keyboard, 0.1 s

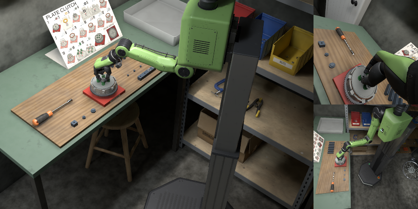R -206 1340 1583, 1 100 4, -98 0 22, 5, tips 14 33 124, 15 62 125, 7 45 75, -10 41 67. Base. Camera 2317, 3 69 73, 100 -4 0

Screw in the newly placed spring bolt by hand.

> z5 thumb -4 1 0 index 5 0 0
